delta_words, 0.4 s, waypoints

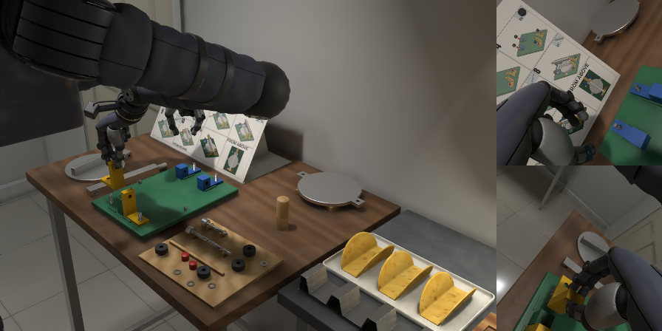R -299 552 1099, 0 100 0, -71 0 70, 10, tips 15 34 124, 23 58 125, 6 58 125, -10 43 56, -22 42 51. L -163 567 1310, 0 100 0, -97 0 -23, 29, tips 15 -25 124, 24 -69 126, 6 -69 126, -10 -40 66, -21 -39 59. Base. Camera 699, 0 46 89, 100 0 0

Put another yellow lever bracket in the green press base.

R down 4 near 1 tipaway 0 close 10t501511497i499494498m500495498r500500500l501499501 L right 0 open 1t499501500i499500500m500501500r500500500l500500500
